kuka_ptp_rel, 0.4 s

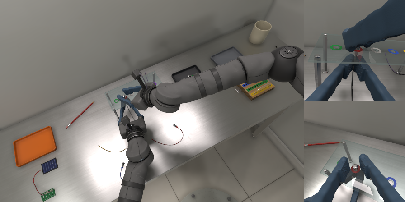R joints 81 -1 -104 77 -164 52 61, 655 220 121, 67 47 -58, 57 -82 0, 20. L joints 10 32 -33 103 -26 -35 -102, 654 221 69, 98 -11 -14, -11 -99 0, 0. Camera 201 249 783, 49 -16 -86, -39 -92 -6

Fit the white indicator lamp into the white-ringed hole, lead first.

R: GRIP(0.0)
